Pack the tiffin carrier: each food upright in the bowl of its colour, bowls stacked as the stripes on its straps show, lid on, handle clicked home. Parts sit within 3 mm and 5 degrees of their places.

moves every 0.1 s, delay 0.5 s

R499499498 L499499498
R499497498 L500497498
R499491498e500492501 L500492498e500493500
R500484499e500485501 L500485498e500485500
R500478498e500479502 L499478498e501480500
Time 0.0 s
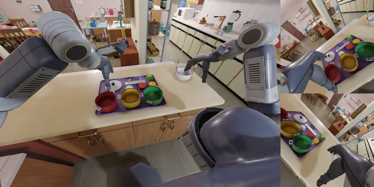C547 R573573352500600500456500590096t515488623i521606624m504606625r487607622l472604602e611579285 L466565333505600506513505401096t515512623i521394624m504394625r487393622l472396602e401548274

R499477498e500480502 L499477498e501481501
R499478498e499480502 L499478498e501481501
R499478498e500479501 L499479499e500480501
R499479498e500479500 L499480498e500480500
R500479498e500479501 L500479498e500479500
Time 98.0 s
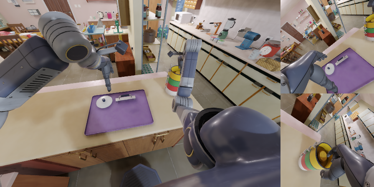C547 R570598398520598501507497600032t514515624i515579625m506544574r490540566l479539559e553607320 L466566333505600506513505401096t515512623i521394624m504394625r487393622l472396602e401548275

R450516490503485497500i500502500m500500501r500500501l500500501
R450517491503485497500
R450517492503484497500
R450516491503484497500
R451516491503485497500
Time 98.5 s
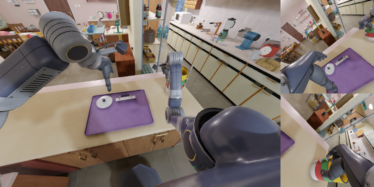C547 R542607394524596512478493597028t515517624i516575625m506544574r490540565l479539559e546617311 L466566333505600506513505401096t515512623i521394624m504394625r487393622l472396602e401548274

R451516491503485497500
R451517491503485497500
R451517491503485497500
R451517491503485497500
R451516491503484497500
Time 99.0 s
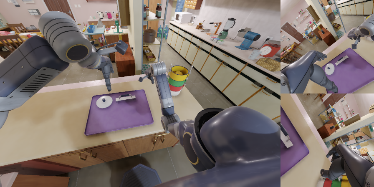C547 R515617391525594525450490586029t515516624i515577625m506544574r490540566l478539560e541622304 L466566333505600506513505401096t515512623i521394624m504394625r487393622l472396602e402548274

R452516492503484497500
R452516492503485497500
R452516491503485497500
R452516491503485497500
R452516492503485497500
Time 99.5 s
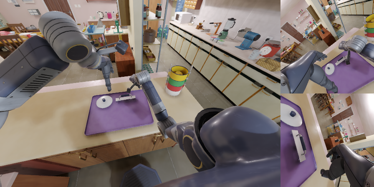C547 R488626387522591536427490568029t515516624i515577625m506544574r490540566l478539560e536624301 L466566333505600506513505401096t515512623i521394624m504394625r487393622l472396602e402548275

R452516492503484497500
R452517492503484498500
R452517491503485498500
R453516491503485497500
R454515492503485497500
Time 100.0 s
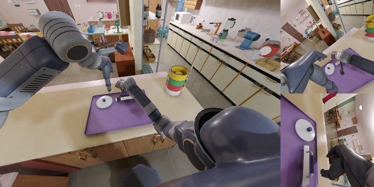C547 R461635384516587546410493544029t515516624i515577625m506544574r490540566l478539560e530621304 L467566333505600506513505401096t515512623i521394624m504394625r487393622l472396602e402548275

R456514493503486498500
R465511494503488499500
R477507495502492499500
R488503497501496500500
hold
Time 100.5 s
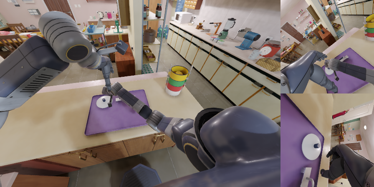C547 R434645380507584554401498516029t515516624i515577625m506544574r490540566l478539560e519614309 L467566333505600506513505401096t515512623i521394624m504394625r487393622l472396602e402548275

hold
hold
hold
R501500499
R502500500
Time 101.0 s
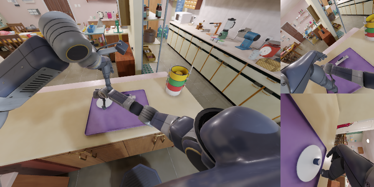C547 R420650379500582558400500501029t515516624i515577625m506544574r490540566l478539560e512609310 L467566333505600506513505401096t515512623i521394624m504394625r487393622l472396602e402548275

hold
R502499499
hold
hold
R501506499
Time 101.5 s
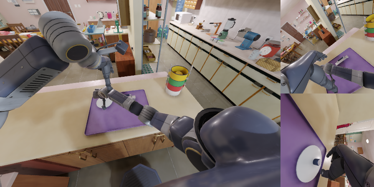C547 R420650379500582557400500501029t515516624i515577625m506544574r490540566l478539560e512609310 L467566333505600506513505401096t515512623i521394624m504394625r487393622l472396602e402548275

R501513499
R500516499
R500516499t500504500i500496500
R501513498t500505500
R502509498t500505500i500496500
R501505499t500504500i500496500
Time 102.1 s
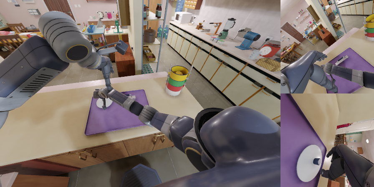C547 R420652379500582557400500501029t515516624i515577625m506544574r490540566l478539560e512610310 L467566333505600506513505401096t515512623i521394624m504394625r487393622l472396602e402548275

Rt500504500i500496500
Rt500504500i500496500
Rt499504500i499496500
Rt499504500i499496500
Rt500504500i500496500
